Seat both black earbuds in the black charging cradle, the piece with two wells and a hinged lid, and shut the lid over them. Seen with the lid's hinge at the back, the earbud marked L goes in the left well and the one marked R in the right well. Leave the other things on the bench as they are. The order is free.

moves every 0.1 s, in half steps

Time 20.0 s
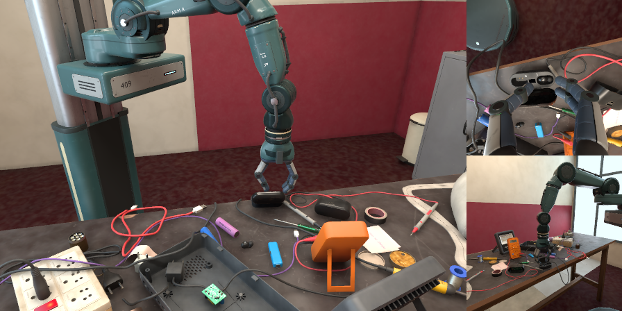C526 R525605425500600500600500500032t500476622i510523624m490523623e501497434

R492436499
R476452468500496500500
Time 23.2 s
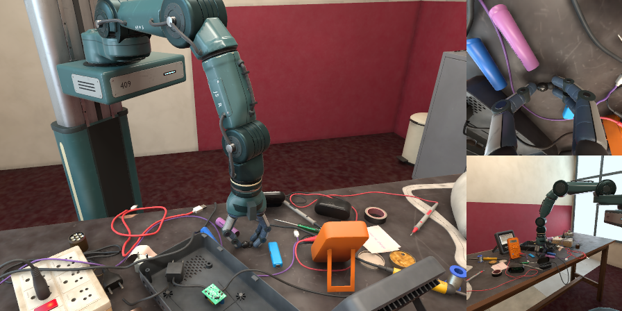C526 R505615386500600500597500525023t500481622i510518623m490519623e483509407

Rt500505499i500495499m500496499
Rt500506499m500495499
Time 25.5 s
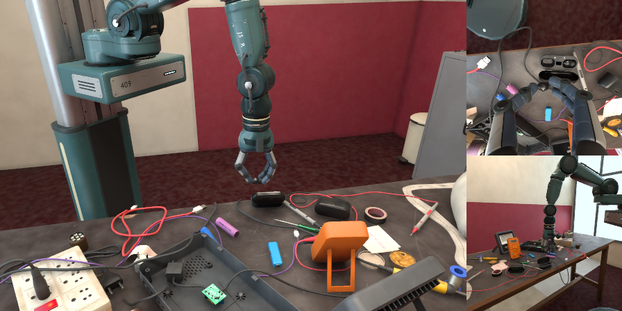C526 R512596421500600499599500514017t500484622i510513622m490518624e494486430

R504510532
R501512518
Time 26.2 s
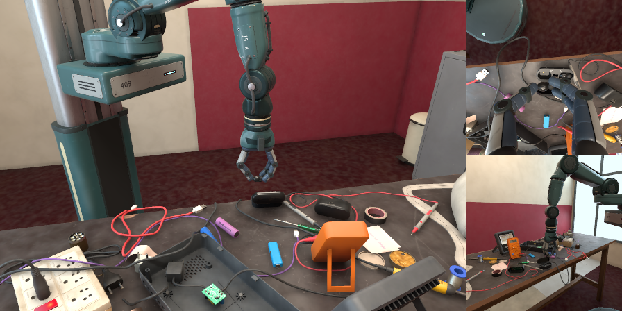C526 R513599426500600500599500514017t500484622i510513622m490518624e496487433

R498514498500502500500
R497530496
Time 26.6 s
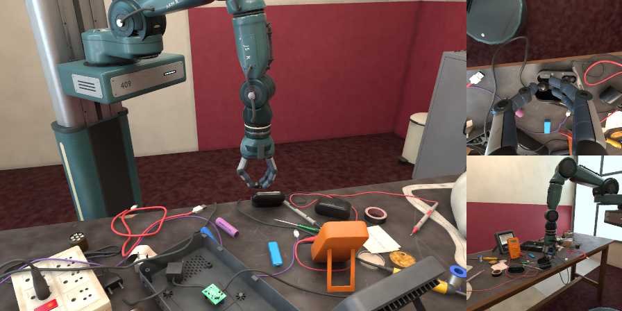C526 R513604425500600500599500513017t500484622i510513622m490518624e498492432

R497532494
R497522496t500503499
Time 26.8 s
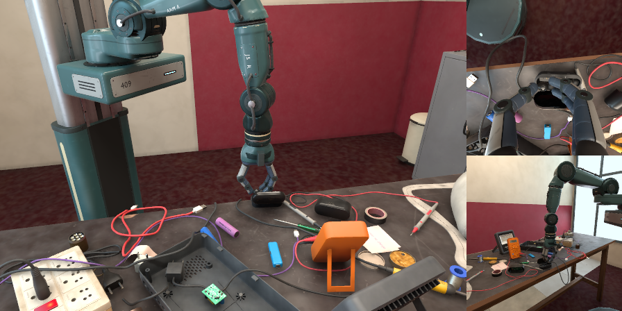C526 R513608425500600500599500513017t500484622i510513622m490518624e499496431

R496510499t500501500i500499500m500498500
Rt500499500i500501500m500501500
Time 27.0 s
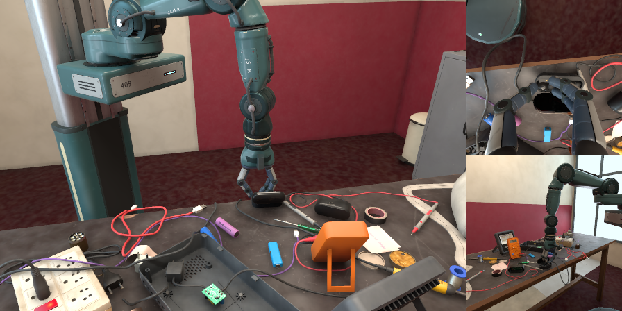C526 R513610425500600500599500513018t500483622i510513622m490518624e499497431

Rt500498500i500502500m500502500
Rt500496500i500504500m500504500
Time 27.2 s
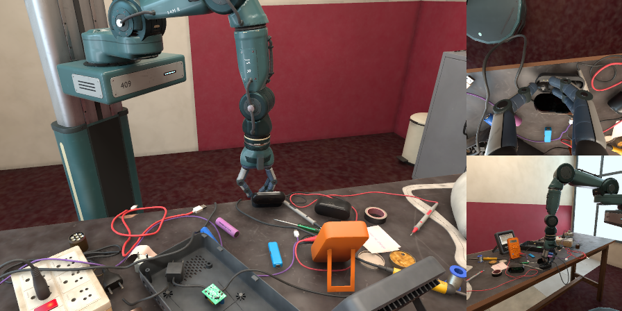C526 R513610425500600500599500513020t500482622i510514622m490519624e499497431

hold
Rt500498500i500504500m500501500
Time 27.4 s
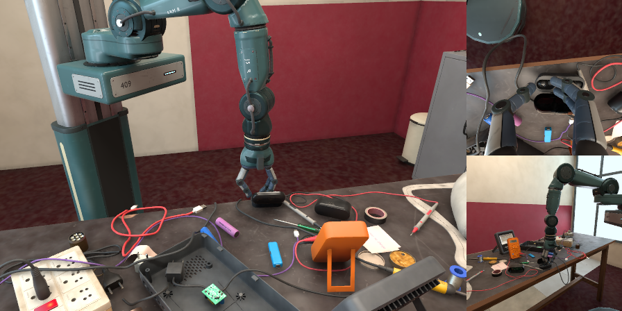C526 R513610425500600500599500513024t500480622i510516622m490521624e499497431

Rt500499500i500504501
hold
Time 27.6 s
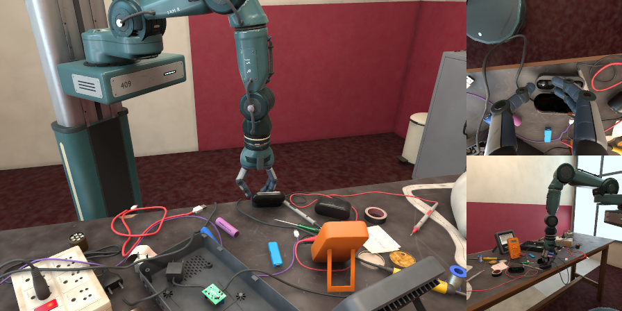C526 R513610425500600500599500513026t500479622i510518623m490521624e499497431

Rm500499499
Ri500501500
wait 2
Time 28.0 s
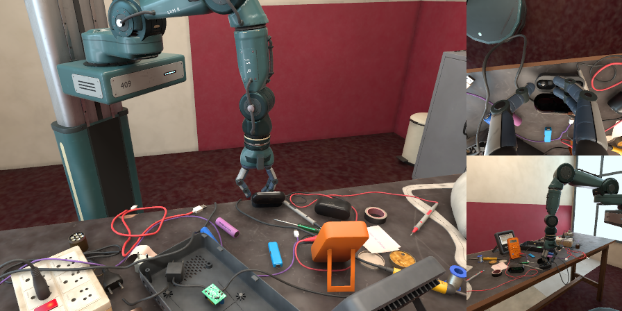C526 R513610425500600500599500513026t500479622i510520623m490520623e499497431

R498484502
R499468504
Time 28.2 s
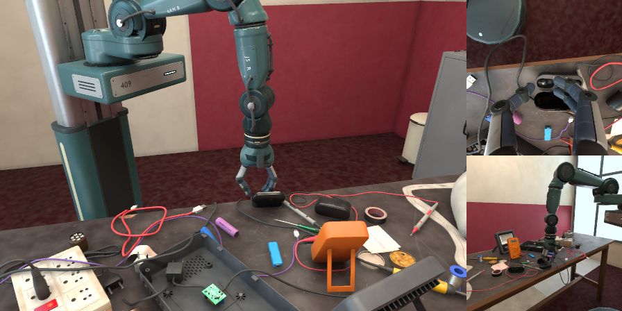C526 R513607425500600500599500513026t500479622i510520623m490520623e499496431

R499452506
R498444502
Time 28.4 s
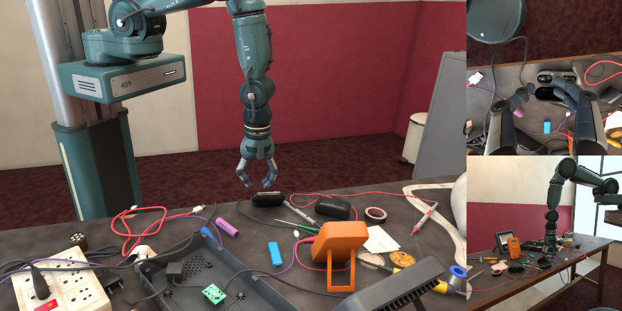C526 R513602426500600500599500513026t500479622i510520623m490520623e498491432

R500456480500504500500
R504474455500508500500
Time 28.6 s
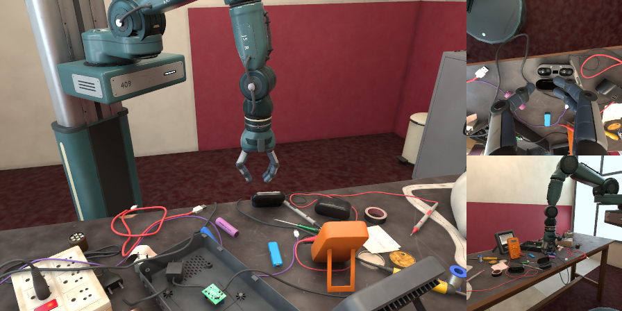C526 R514598423501600499599500511026t500479622i510520623m490520623e496487432

R509490437502508500500
R509506437502508500500
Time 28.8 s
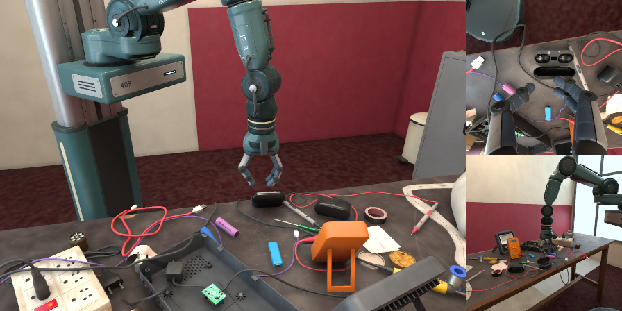C526 R515597416501600500600499508026t500479622i510520623m490520623e494488428

R506522452500508500500
R503532471498506500500
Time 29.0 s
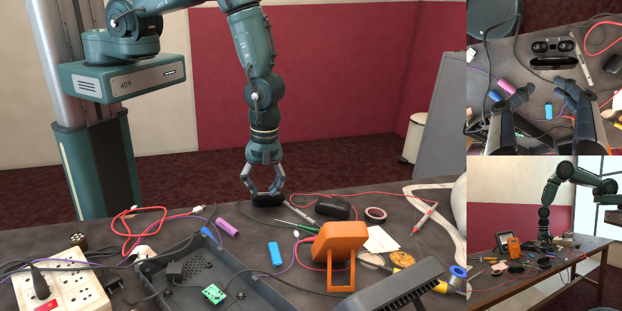C526 R516600411500600500600500505026t500479622i510520623m490520623e493491424

R500530488
R497524496
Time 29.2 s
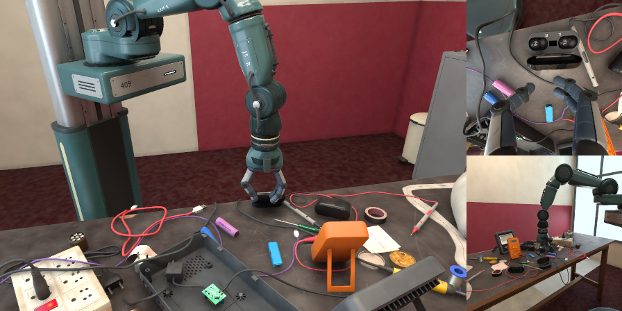C526 R516604410500600500600500504026t500479622i510520623m490520623e494495423

R498514500
R498504500
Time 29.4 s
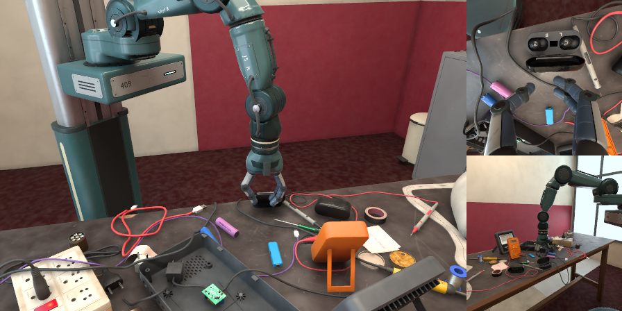C526 R516605410500600500600500504026t500479622i510520623m490520623e494496423

hold
hold
hold
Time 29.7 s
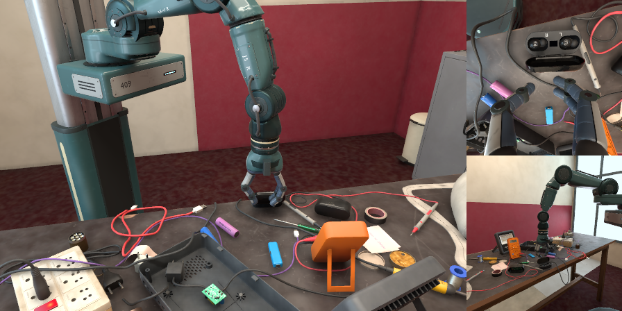C526 R516605410500600500600500504026t500479622i510520623m490520623e494496423

R497498509
R497496519
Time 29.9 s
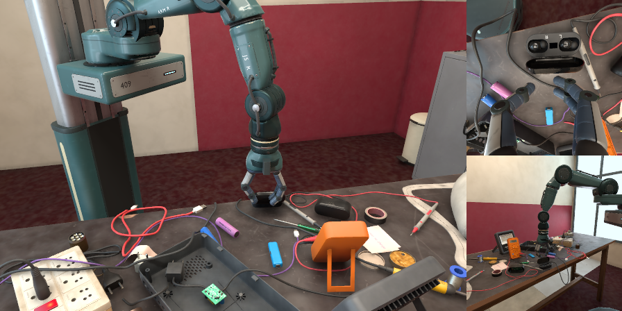C526 R516605411500600500600500504026t500479622i510520623m490520623e495496423

R497494529
R496494537
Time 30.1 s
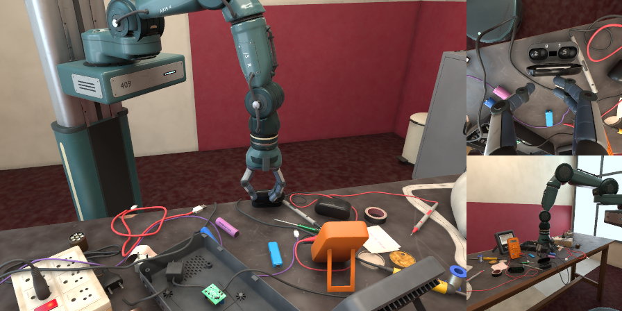C526 R516604415500600499600500504026t500479622i510520623m490520623e495495425

R495498540
R496502535
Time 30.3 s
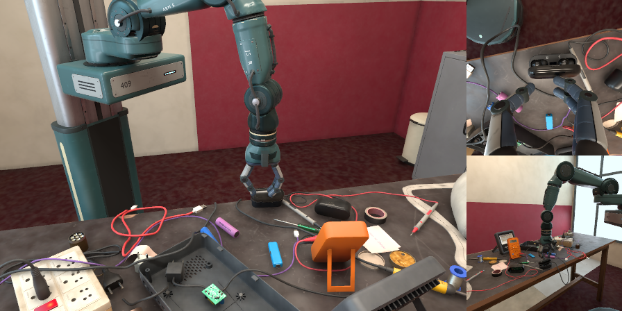C526 R516604419500600499600500504026t500479622i510520623m490520623e497494428

R496506525
R497508517
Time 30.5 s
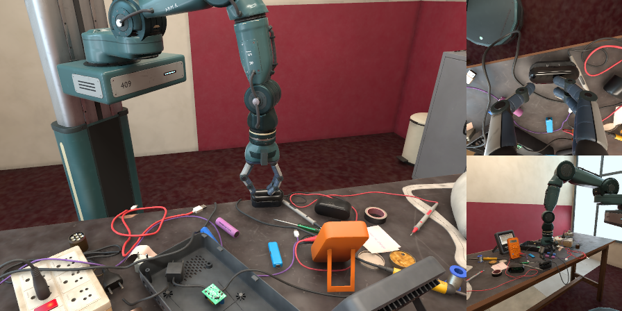C526 R516605422500600499600500504026t500479622i510520623m490520623e498494430

R497508509
R497506505
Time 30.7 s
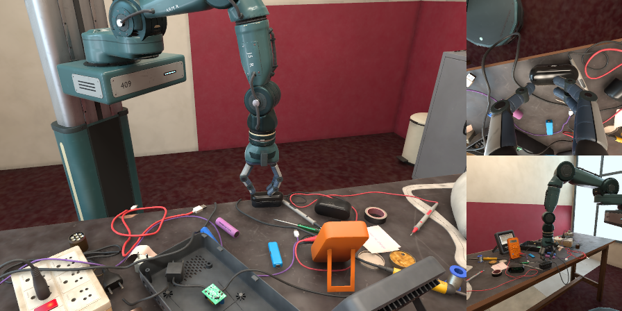C526 R516606422500600500600500504026t500479622i510520623m490520623e498495430

hold
R498500500
hold
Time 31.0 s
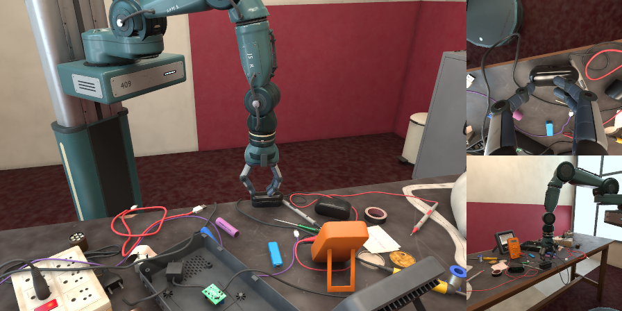C526 R516607423500600500600500504026t500479622i510520623m490520623e498495430

hold
R496488499t500496500i500504500m500504500
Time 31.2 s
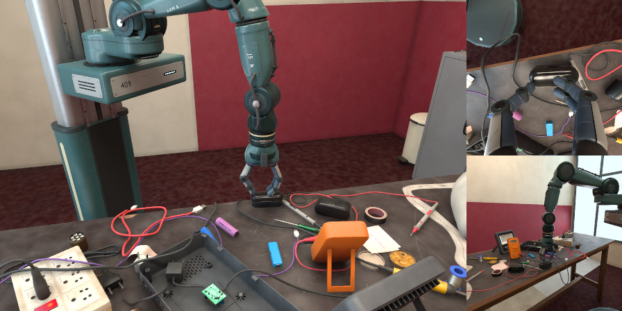C526 R516606423500600500600500504027t500479622i510520623m490520623e498495430

R496474499t500491500i500509500m500509500
R498460500t500491500i500509500
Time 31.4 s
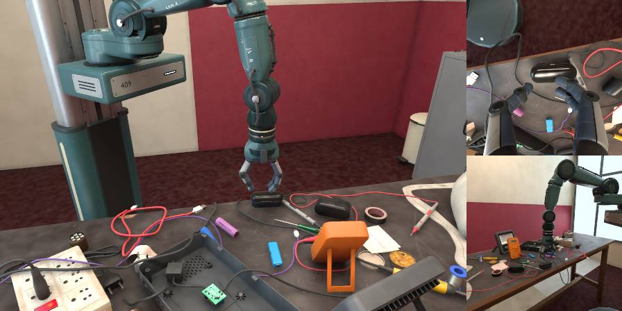C526 R516604422500600500600500504032t500476622i510523623m490523623e498493431

R498452500
R498444500
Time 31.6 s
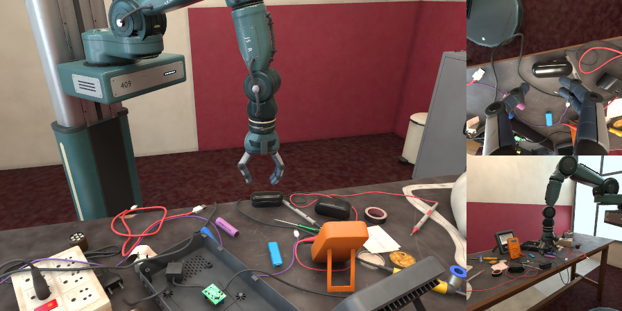C526 R516597423500600499600500504043t500471622i510528623m490528623e496488431

R498442500
R498448498
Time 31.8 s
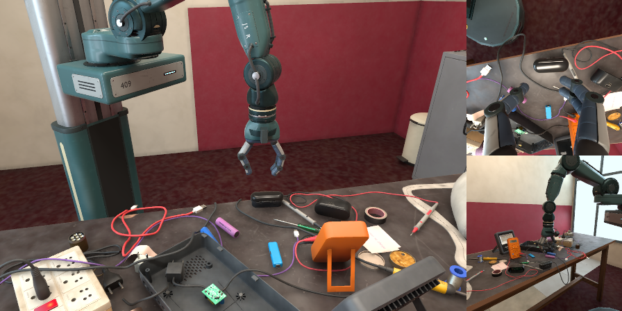C526 R516591423500600499600500504045t500470622i510529623m490529623e494483432

R498456498
R496464501
